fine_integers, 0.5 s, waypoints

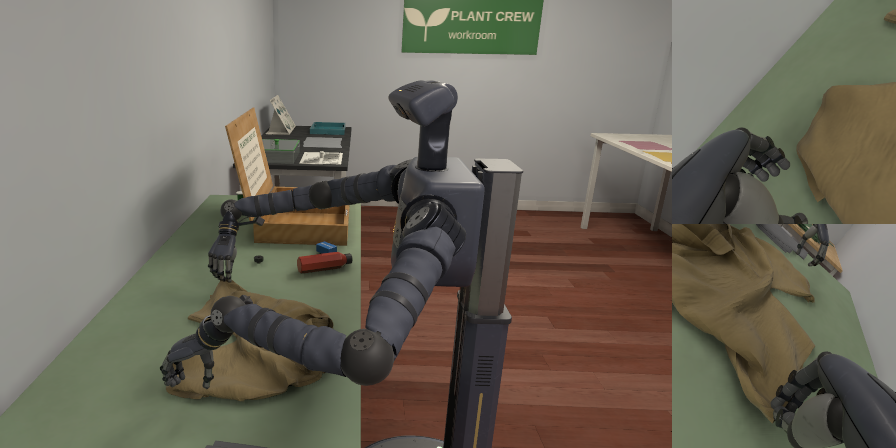R 633 -280 845, 1 5 -100, 9 99 5, 0, tips 15 47 121, 22 56 125, 4 54 124, -13 51 121, -28 52 109. L 586 293 866, 3 -1 -100, -95 30 -3, 50, tips 15 -15 125, 21 -79 125, 4 -79 125, -12 -80 121, -27 -82 110. Base. Camera 254 1288 1588, 2 -94 -33, -100 -3 2
63322,-28043,84528,1487,31343,794,0,1544,4714,12097,2216,5614,12514,428,5447,12422,-1284,5062,12140,-2756,5248,10925,58569,29251,86593,-18485,25176,-380,4963,1524,-1453,12463,2057,-7898,12547,377,-7933,12513,-1207,-7977,12122,-2704,-8165,10958,0,0,0

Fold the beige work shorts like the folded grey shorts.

63327,-28085,84513,1500,31339,794,0,1734,6086,11393,2037,4274,11951,465,4984,12190,-1282,5049,12136,-2745,5292,10926,58791,28873,85906,-19064,24694,-437,4987,1527,-1470,12464,2108,-7967,12544,373,-7946,12517,-1210,-7960,12119,-2703,-8164,10957,34,0,0
